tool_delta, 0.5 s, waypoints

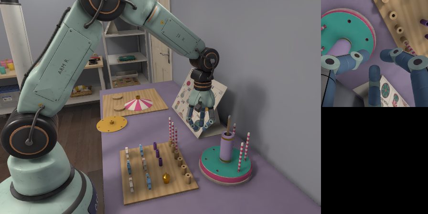R 129 398 670, -1 100 0, -67 -1 74, 19, tips 0 -17 146, 15 9 146, -15 9 147. Base. Camera 616, -2 42 91, 100 5 0

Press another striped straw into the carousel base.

R516617525501499496501t500499500i500500500m500500500 B500500500
